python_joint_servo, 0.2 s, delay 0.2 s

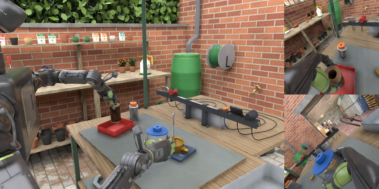R joints 24 28 -40 103 31 -21 90, 537 2 136, 21 96 -18, 98 -21 0, 75, tips 15 2 124, 21 92 125, 4 92 125, -13 94 122, -28 91 108. L joints 54 81 -55 124 44 -91 119, 444 428 163, 33 -11 -94, -31 -95 0, 50, tips 14 -10 124, 24 -74 125, 6 -76 126, -10 -43 56, -22 -42 51. Torso joints 454. Base. Camera 255 -746 540, 28 92 -26, 96 -29 -3
right.servo_j([0.423, 0.481, -0.700, 1.799, 0.542, -0.367, 1.569])
right.gripper.move(0.075)
right.move_thumb(0.015, 0.002, 0.124)
right.move_index(0.021, 0.092, 0.125)
right.move_middle(0.004, 0.092, 0.125)
right.move_ring(-0.013, 0.094, 0.122)
right.move_little(-0.028, 0.091, 0.108)
left.servo_j([0.937, 1.413, -0.956, 2.163, 0.764, -1.585, 2.072])
left.gripper.move(0.050)
left.move_thumb(0.014, -0.010, 0.124)
left.move_index(0.024, -0.074, 0.125)
left.move_middle(0.006, -0.076, 0.126)
left.move_ring(-0.010, -0.043, 0.056)
left.move_little(-0.022, -0.042, 0.051)
torso.move(0.454)
base.move(0.000, 0.000, 0.000)

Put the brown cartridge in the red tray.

right.servo_j([0.423, 0.481, -0.700, 1.800, 0.541, -0.368, 1.569])
right.gripper.move(0.060)
right.move_thumb(0.015, 0.035, 0.121)
right.move_index(0.022, 0.074, 0.125)
right.move_middle(0.004, 0.084, 0.125)
right.move_ring(-0.012, 0.088, 0.122)
right.move_little(-0.027, 0.089, 0.110)
left.servo_j([0.929, 1.410, -0.960, 2.163, 0.755, -1.581, 2.079])
left.gripper.move(0.035)
left.move_thumb(0.015, -0.026, 0.123)
left.move_index(0.023, -0.065, 0.124)
left.move_middle(0.006, -0.068, 0.123)
left.move_ring(-0.011, -0.043, 0.055)
left.move_little(-0.021, -0.041, 0.051)
